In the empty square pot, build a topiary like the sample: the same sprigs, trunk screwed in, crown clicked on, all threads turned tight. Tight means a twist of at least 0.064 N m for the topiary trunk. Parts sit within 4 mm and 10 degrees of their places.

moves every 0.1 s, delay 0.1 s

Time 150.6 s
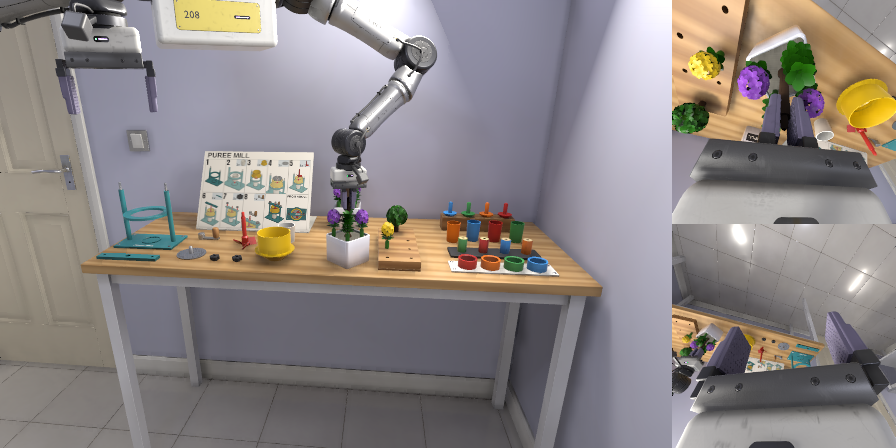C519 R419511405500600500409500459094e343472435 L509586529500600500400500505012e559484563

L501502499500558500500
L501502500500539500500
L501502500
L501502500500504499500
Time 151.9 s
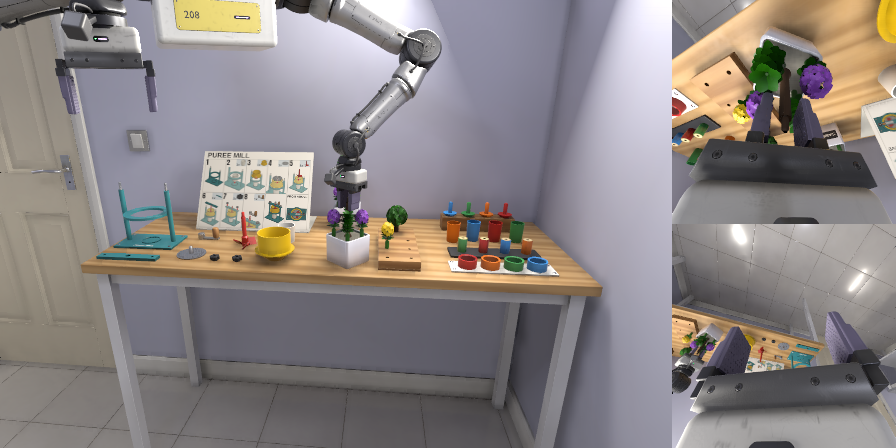C519 R418511405500600500409500459094e343472435 L509586529500600500425500566028e559482557

L500487500
L501475501500499500500
L503467504500496500500
L507466508500492500540
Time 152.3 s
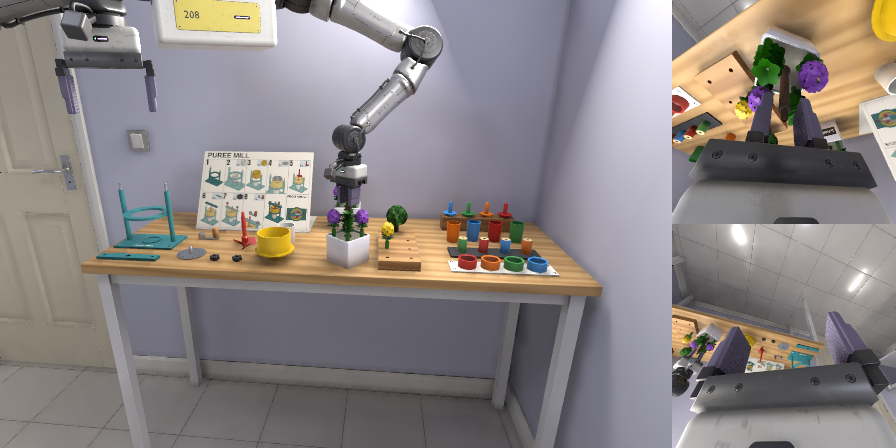C519 R418511405500600500409500459094e343472435 L509580530500600500424500565028e562476560

L515474516500483500540
L522485524500475500540
L527495532500470500540
L531500535500469500540
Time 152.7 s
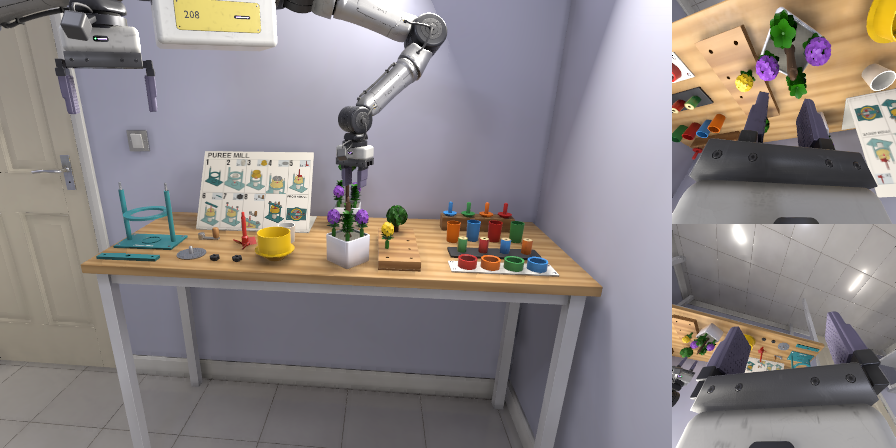C519 R418511405500600500409500459094e343472435 L516570537500600500410500543046e565468574

L533505537500470500540
L534508537500471500534
L533512538500472500500
L534514537500471500500
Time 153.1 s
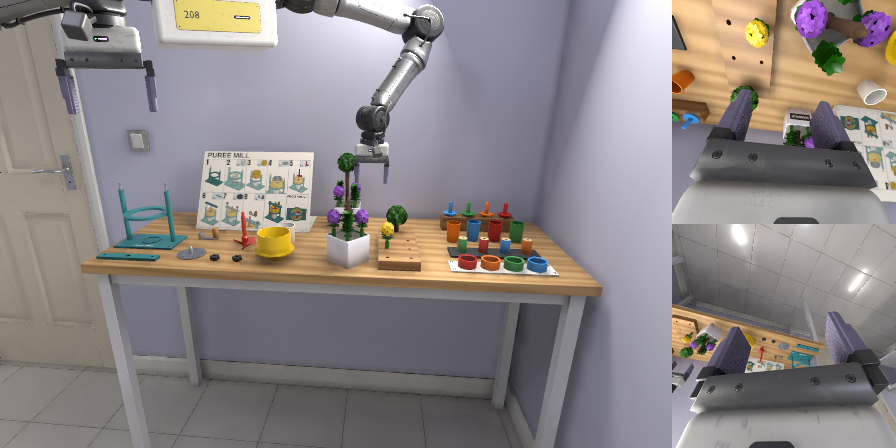C519 R418511405500600500409500459094e343472435 L530572551500600500400500502082e565461588

L533517536500471500500
L531519534500471499500
L527522532500472499500
L524524527500473500500
